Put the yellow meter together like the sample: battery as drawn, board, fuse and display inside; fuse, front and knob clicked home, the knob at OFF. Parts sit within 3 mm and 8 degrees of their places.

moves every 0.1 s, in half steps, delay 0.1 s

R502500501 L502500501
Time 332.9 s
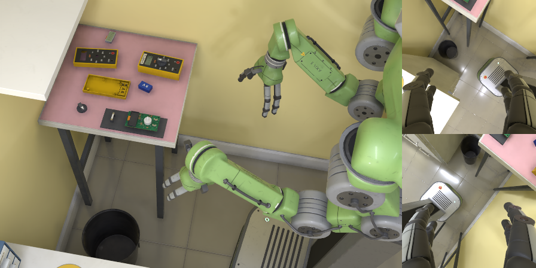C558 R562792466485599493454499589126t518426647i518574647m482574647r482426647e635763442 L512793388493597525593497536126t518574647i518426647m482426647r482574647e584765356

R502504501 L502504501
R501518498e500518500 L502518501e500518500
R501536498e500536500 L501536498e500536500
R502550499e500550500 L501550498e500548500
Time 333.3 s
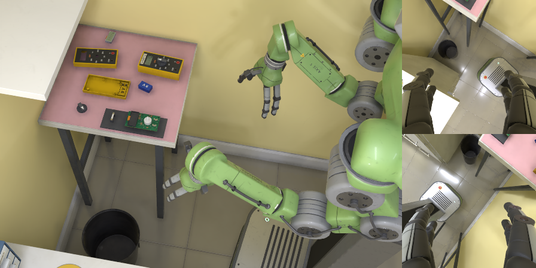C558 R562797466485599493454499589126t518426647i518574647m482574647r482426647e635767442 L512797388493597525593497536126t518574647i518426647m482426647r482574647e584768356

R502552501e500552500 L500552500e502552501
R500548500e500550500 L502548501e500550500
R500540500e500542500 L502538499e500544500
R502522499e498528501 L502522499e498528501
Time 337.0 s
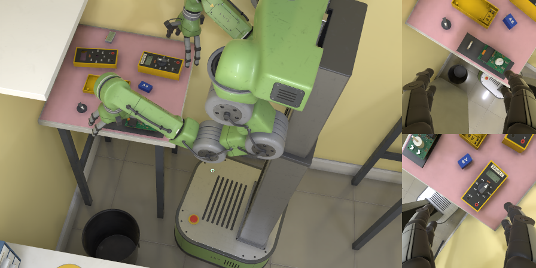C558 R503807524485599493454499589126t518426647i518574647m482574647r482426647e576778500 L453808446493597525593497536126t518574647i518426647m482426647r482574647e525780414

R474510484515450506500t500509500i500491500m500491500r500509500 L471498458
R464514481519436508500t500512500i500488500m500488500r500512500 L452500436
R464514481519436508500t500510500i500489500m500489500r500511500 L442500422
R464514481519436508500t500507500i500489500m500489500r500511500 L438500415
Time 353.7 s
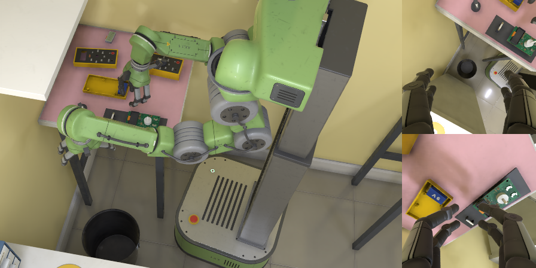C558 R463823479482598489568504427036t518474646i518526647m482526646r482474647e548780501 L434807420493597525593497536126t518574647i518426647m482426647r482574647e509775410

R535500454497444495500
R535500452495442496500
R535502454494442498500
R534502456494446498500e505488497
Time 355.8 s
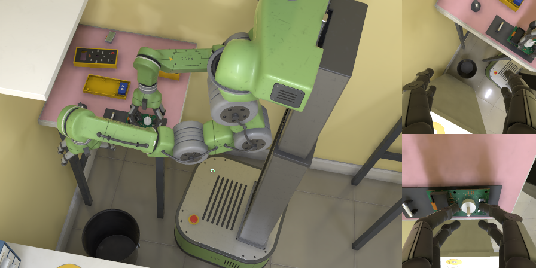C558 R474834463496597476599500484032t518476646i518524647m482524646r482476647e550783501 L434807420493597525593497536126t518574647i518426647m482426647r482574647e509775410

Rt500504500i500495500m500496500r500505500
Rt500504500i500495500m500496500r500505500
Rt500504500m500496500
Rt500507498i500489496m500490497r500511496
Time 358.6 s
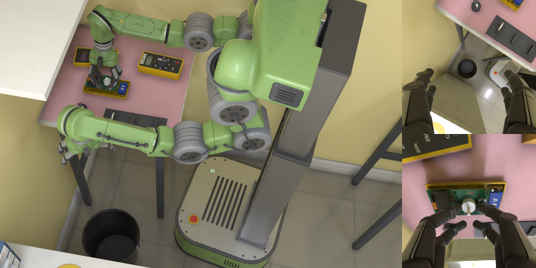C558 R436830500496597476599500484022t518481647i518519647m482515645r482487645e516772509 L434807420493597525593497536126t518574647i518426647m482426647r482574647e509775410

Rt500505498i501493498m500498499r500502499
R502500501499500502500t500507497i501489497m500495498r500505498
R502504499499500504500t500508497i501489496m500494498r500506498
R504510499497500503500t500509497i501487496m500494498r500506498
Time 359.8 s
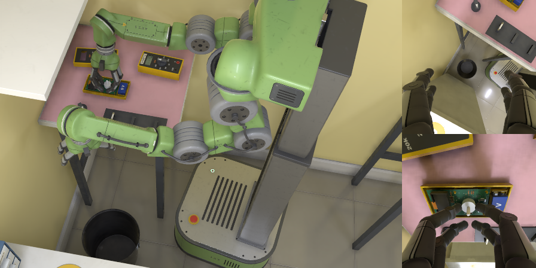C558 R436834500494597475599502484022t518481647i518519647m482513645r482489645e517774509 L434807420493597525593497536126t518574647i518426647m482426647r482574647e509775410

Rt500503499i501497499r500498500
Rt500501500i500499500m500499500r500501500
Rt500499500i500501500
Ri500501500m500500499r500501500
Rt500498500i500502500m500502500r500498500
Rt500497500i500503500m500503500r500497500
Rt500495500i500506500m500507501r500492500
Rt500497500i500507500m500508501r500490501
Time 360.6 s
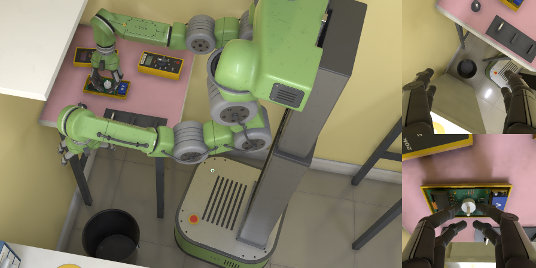C558 R437834500494597475599502484027t518477647i518521646m482516645r482487645e517774509 L434807420493597525593497536126t518574647i518426647m482426647r482574647e509775410

Rm500507501r500491501
Ri500505500m500505501r500494501
hold
Rr500498500
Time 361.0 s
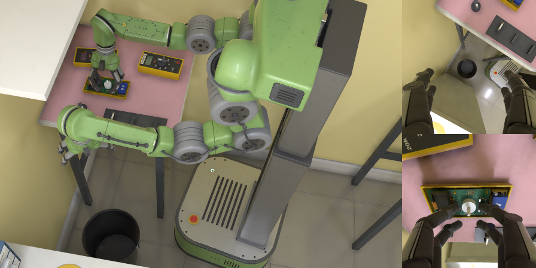C558 R437834500494597475599502484035t518475647i518526646m482523646r482477646e517774509 L434807420493597525593497536126t518574647i518426647m482426647r482574647e509775410

hold
Ri500501501r500499500
Ri500500501
R502494501500502500500
R502472499500504500500i500499500
R504450495500508500500i500498500
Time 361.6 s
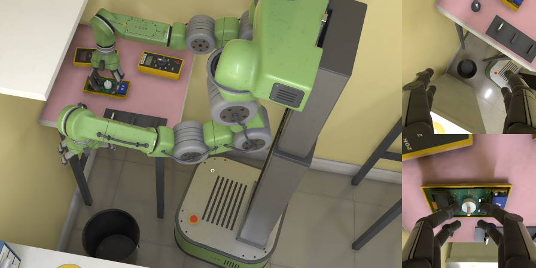C558 R437834500494597475599502484036t518475647i518527647m482524647r482476646e517774509 L434807420493597525593497536126t518574647i518426647m482426647r482574647e509775410

R505446483502524499500
R509458471504542499500t500498499i500501500m500503500r500497500
R509476463506554500500t500495499i500504500m500506500r500494500
R509490461504558499500
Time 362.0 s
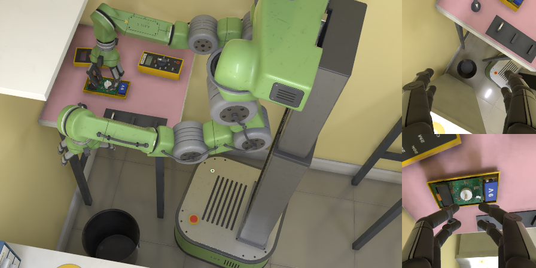C558 R437824496489597479593502464036t518474647i518526647m482525647r482475646e521774506 L434807420493597525593497536126t518574647i518426647m482426647r482574647e509775410

R509500461504560501500t500497500
R507500462501558502500
R509500463501558504500
R509498463498558506500
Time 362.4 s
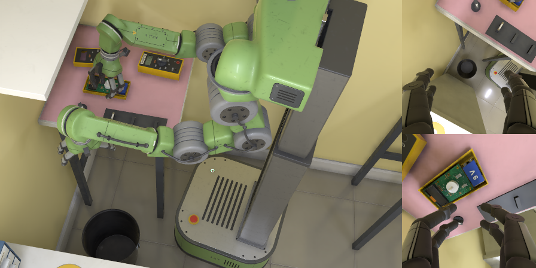C558 R438824488481597487570504429044t518470646i518530647m482530647r482470646e526778501 L434808420493597525593497536126t518574647i518426647m482426647r482574647e509775410

R509500461498558508500
R508498461498558508500
R509500461495558509500
R509498463493558510500
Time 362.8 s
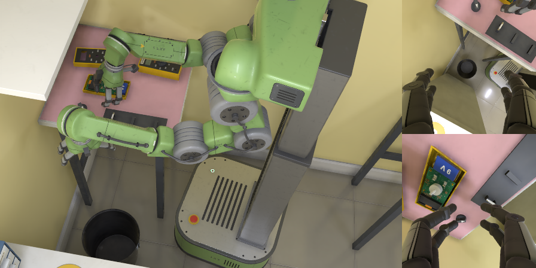C558 R439824480473596496536506407044t518470646i518530647m482530647r482470646e530782497 L434807420493597525593497536126t518574647i518426647m482426647r482574647e509775410

R509500463492558512500
R509502463492556512500
R509512469493546510500
R507520477493534508500
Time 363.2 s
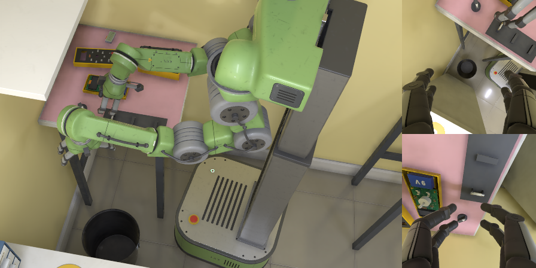C558 R440824473465594504496503400044t518470646i518530647m482530647r482470646e534785494 L434807420493597525593497536126t518574647i518426647m482426647r482574647e509775410

R503518488496520505500
Re506494500
hold
hold
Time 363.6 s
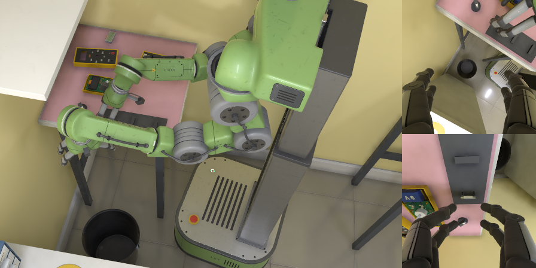C558 R441827470463593506484500401044t518470646i518530647m482530647r482470646e535786494 L434808420493597525593497536126t518574647i518426647m482426647r482574647e509775410

R503514503
R501528502
R501536502
R502532501
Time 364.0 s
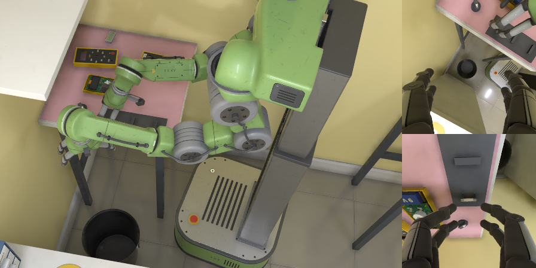C558 R441831471463593506484500401044t518470646i518530647m482530647r482470646e535787494 L434807420493597525593497536126t518574647i518426647m482426647r482574647e509775410

R504522501
hold
hold
Rt500502500i500497500m500497500r500502500
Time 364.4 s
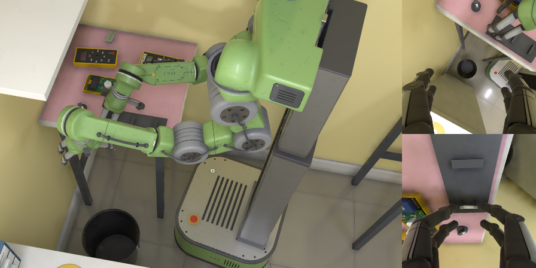C558 R441835471463593506484500401044t518470646i518530647m482530647r482470646e536788494 L434807420493597525593497536126t518574647i518426647m482426647r482574647e509775410

Rt500505500i500494500m500495500r500505500
Rm500495500
Rt500505500i500495500m500495500r500505500
Rt500501500i500499500m500499500r500501500
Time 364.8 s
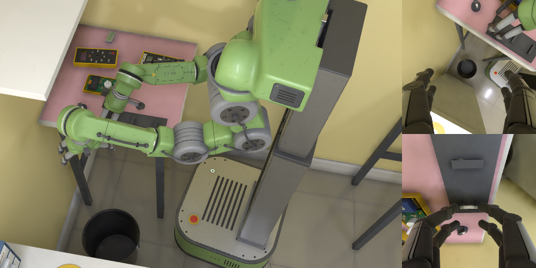C558 R441835471463593506484500401033t518475646i518524647m482525647r482475646e536788494 L434808420493597525593497536126t518574647i518426647m482426647r482574647e509775410

Rt500509497i500485495m500486496r500514496
Rt500502500i500499500m500498500r500502500
Rt500506498i500490497m500491497r500509498
Rt500515495i500479492m500484494r500515494
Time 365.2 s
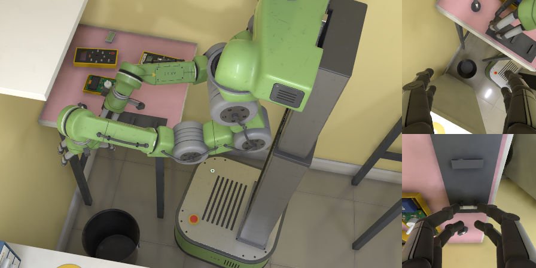C558 R441835471463593506484500401029t518477646i518522646m482518645r482481645e536788494 L434807420493597525593497536126t518574647i518426647m482426647r482574647e509775410

Rt500519493i500473488m500478490r500522490
Rt500514495i500479492m500488495r500512495
Rt500512497i500483495m500500501r500500501
Rt500509498i500488497m500504503r500495503
Rt500506499i500491498m500507504r500493504
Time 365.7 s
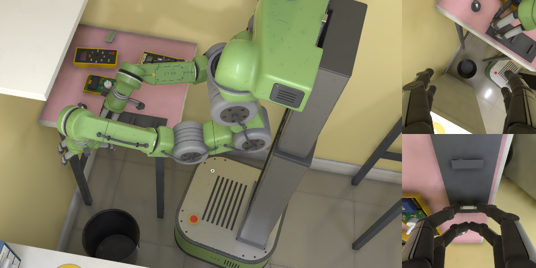C558 R441835471463593506484500401027t518478646i518521646m482506641r482493641e536788494 L434808420493597525593497536126t518574647i518426647m482426647r482574647e509775410

Rt500505499i500492498m500508503r500492503
R501494502t500503499i500495499m500508503r500492503
R503476505i500496499m500506502r500494502
R502456513t500503499m500505501r500495501
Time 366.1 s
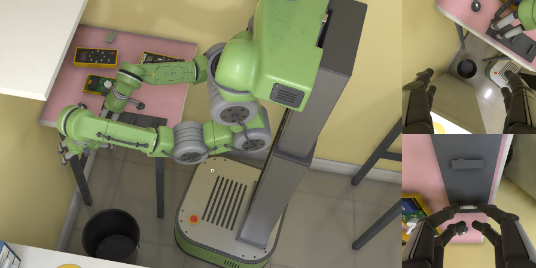C558 R441834471463593506484500401028t518477647i518522647m482515645r482484645e535788494 L434808420493597525593497536126t518574647i518426647m482426647r482574647e509775410

R500454542t500502499i500497499
R499464573m500503500r500497500
R499476594
R499482600i500497499
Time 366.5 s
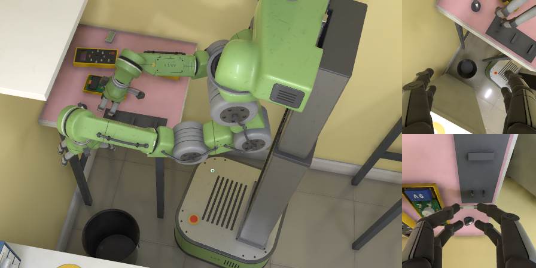C558 R441826481463593506484500401029t518477646i518522647m482519646r482480646e536786498 L434808420493597525593497536126t518574647i518426647m482426647r482574647e509775410

R498486599t500504499i500495499m500499500r500501500
R497490593t500506499i500492498m500495499r500505499
R498506568t500507498i500490497m500494498r500506498
R501520540t500506499i500491498m500496499r500504499
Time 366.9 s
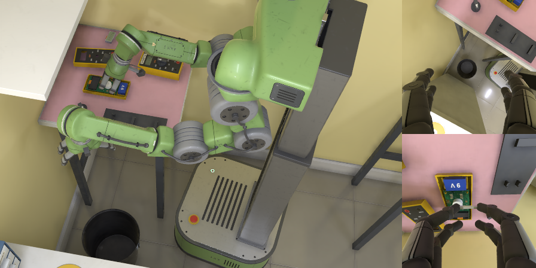C558 R440824500463593506484500401028t518478646i518522647m482517645r482482645e537787503 L434807420493597525593497536126t518574647i518426647m482426647r482574647e509775410

R501516517t500504499i500493498m500499500r500501500
R503506505499500502500t500503499i500495499m500503501r500498501
Ri500496499r500497501
Rt500503499m500504501r500496501
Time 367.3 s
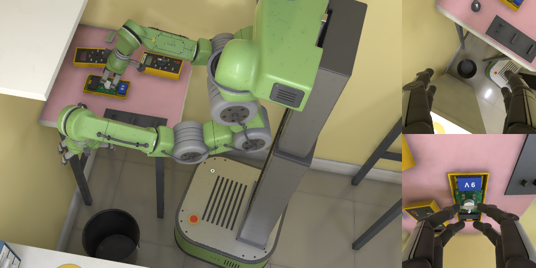C558 R440827504462593505485499401028t518477647i518522647m482516645r482483645e538788504 L434807420493597525593497536126t518574647i518426647m482426647r482574647e509775410

Rt500502499i500497499
R502508501
R502516499502502501500m500502500r500498500
R502520499i500497499
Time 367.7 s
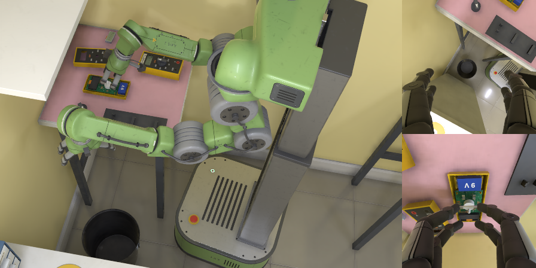C558 R440828504462592506484500401029t518477646i518522647m482519646r482480646e539788504 L434807420493597525593497536126t518574647i518426647m482426647r482574647e509775410

R501518498502500501500t500504500i500495499m500498500r500502500
R502516499t500507499i500491498m500494499r500506499
R502512501t500509498i500488497m500491498r500509498
R502510501t500507497i500490497m500495498r500505498
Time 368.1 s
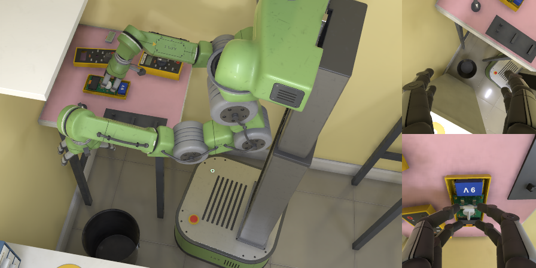C558 R440832503462592507484501401028t518478647i518522647m482516645r482482645e539789504 L434807420493597525593497536126t518574647i518426647m482426647r482574647e509775410

R502510501t500505498i500493498m500501500r500499500
Rt500503499i500494498m500504501r500496501
Ri500495499m500505502r500495502
Rt500502499i500496499m500504501r500496501e498488501
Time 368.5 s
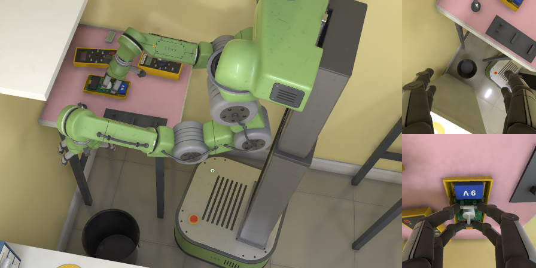C558 R440833503462592507484501401028t518478647i518522647m482515645r482484645e539790504 L434807420493597525593497536126t518574647i518426647m482426647r482574647e509775410

Rm500503501r500497501
Ri500497499
Rt500502500i500498499
Rt500501500i500499500m500499500r500501500
Rt500499500i500501500m500499500r500501500
Ri500501500m500501500r500499500
Rt500498500i500502500m500502500r500498500
Rt500497500i500503500m500504500r500496500
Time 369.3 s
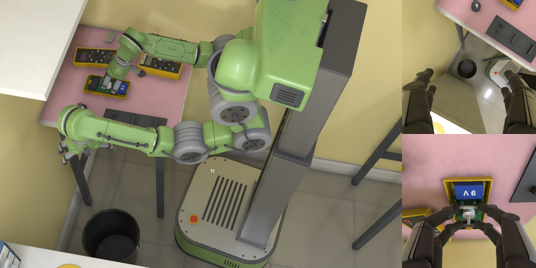C558 R440834503462592507484501401031t518476646i518523647m482518646r482481646e539789504 L434807420493597525593497536126t518574647i518426647m482426647r482574647e509775410

Rt500496500i500504500m500505500r500495500
Rt500498500i500504500m500506500r500495500
Rm500506500r500495500
hold
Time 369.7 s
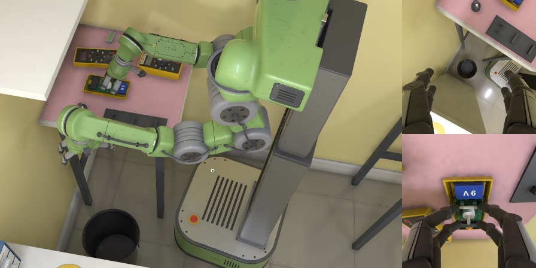C558 R440834503462592507484501401039t518472647i518527647m482524646r482475646e539789504 L434807420493597525593497536126t518574647i518426647m482426647r482574647e509775410

Ri500500499
hold
Rm500501501
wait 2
R504482501501500504500
R506468502499500510500t500503500i500498501m500497500r500502501
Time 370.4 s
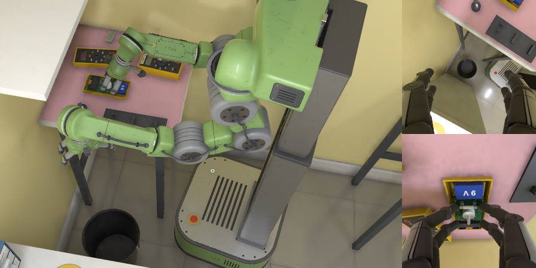C558 R440833503462592507484501401039t518473647i518527646m482528647r482473646e540789504 L434807420493597525593497536126t518574647i518426647m482426647r482574647e509775410

R506472502t500508500i500492500m500491499r500507500
R504488501t500512500i500489500m500487499r500511500
Rt500512500i500488500m500487500r500512500
Rt500504498i500493498m500493498r500507498
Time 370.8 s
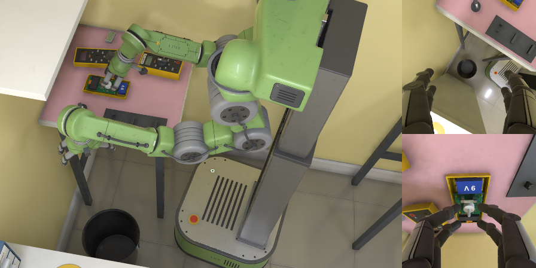C558 R440829503458591506484500401022t518482647i518520646m482519646r482480646e541789504 L434807420493597525593497536126t518574647i518426647m482426647r482574647e509775410

Rt500518492i500474488m500475488r500526488
Rt500502500i500497500m500498500r500503500
Rt500509497i500487495m500487495r500512495
Rt500512495i500483492m500482491r500518491
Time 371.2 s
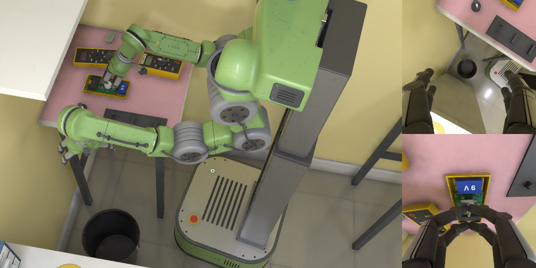C558 R440829503458591506484500401000t518492644i518507643m482507643r482492643e541789504 L434808420493597525593497536126t518574647i518426647m482426647r482574647e509775410

Rt500500501i500499500m500499500r500502500
R502500501t500494503i500508504m500507504r500494504
R502508501i500509504m500508504r500493504
R502518501i500506503
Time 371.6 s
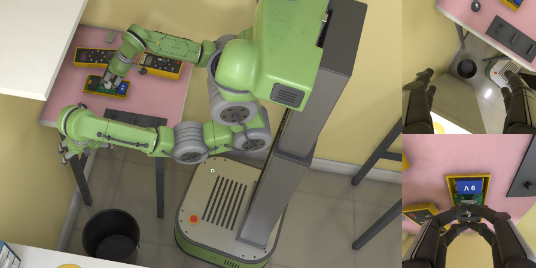C558 R440829503458591506484500401002t518490646i518508645m482509645r482491645e541789504 L434807420493597525593497536126t518574647i518426647m482426647r482574647e509775410

R502522501m500502501r500498501
R502522501
R499526502i500502501
R499526502
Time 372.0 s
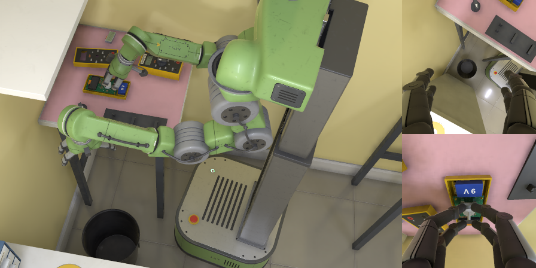C558 R440832503458591507484500401006t518488646i518510645m482512647r482488647e542790504 L434807420493597525593497536126t518574647i518426647m482426647r482574647e509775410

R499510502t500498502i500504502
R499494502
R498478501i500504503
R499468502t500497502
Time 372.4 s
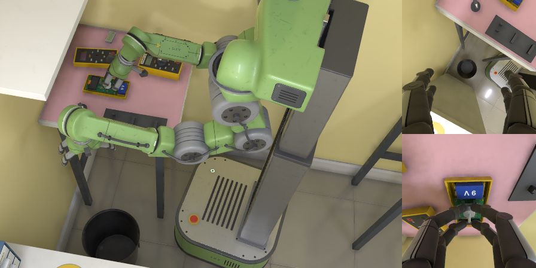C558 R440831503459591506484500401009t518488647i518513647m482512647r482488647e541789504 L434808420493597525593497536126t518574647i518426647m482426647r482574647e509776410

R502474501t500499500i500499500
Rt500501499
R504496499t500501499
hold
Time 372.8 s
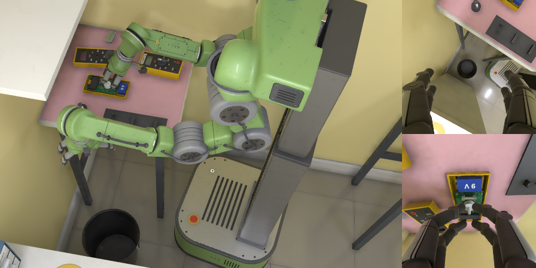C558 R440828504458591506484500401010t518487647i518513647m482512647r482488647e541789504 L434807420493597525593497536126t518574647i518426647m482426647r482574647e509775410

R501496502500502500500
R499480510498508499500
R500462521497516497500t500498500i500502500m500503500r500497500
R498466543493532494500t500492500i500508500m500508500r500492500
